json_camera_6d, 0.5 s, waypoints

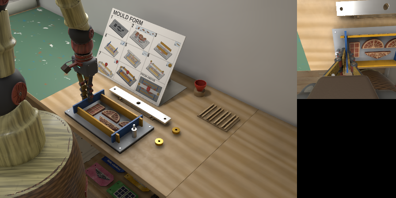R -235 -7 1289, -1 80 60, 73 42 -54, 5. Base. Camera 834, 1 -80 -60
{"arm": {"position": [-0.235, -0.007, 1.289], "rotation": [0.680, -0.433, 0.591, 0.733, 0.417, -0.538], "gripper": 0.005}, "base": [0.000, 0.000, 0.000]}

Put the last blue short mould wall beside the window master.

{"arm": {"position": [-0.235, 0.002, 1.294], "rotation": [0.686, -0.431, 0.586, 0.727, 0.424, -0.540], "gripper": 0.000}, "base": [0.000, 0.000, 0.000]}
